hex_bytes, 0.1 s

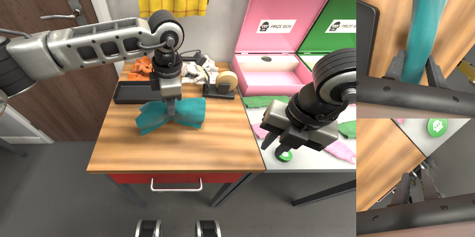R 229 346 180, 0 100 0, 86 0 -50, 22. L -24 345 317, 0 100 0, 17 0 -98, 38. Base. Head 0 52. Camera 1248, 0 79 62, 100 0 0

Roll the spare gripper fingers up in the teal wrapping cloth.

800800800800800800CD58027F381A7FF8008BAB5C800800800800800
